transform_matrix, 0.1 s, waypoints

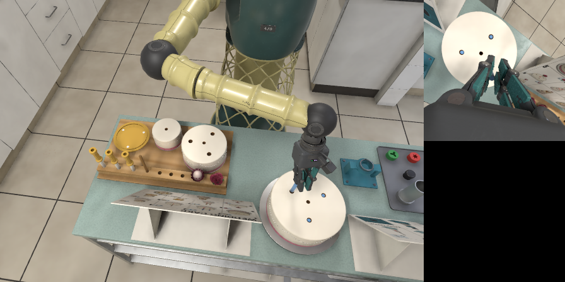R 804 160 230, 29 10 -95, 33 -94 0, 12. Camera 1182 -50 991, -53 -10 -84, -18 98 -1
matrix: 0.900 0.328 0.286 0.804 0.313 -0.945 0.096 0.160 0.302 0.003 -0.953 0.230; gripper: 0.012

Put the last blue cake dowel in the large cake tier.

matrix: 0.905 0.316 0.286 0.804 0.302 -0.949 0.095 0.161 0.301 0.000 -0.954 0.204; gripper: 0.000
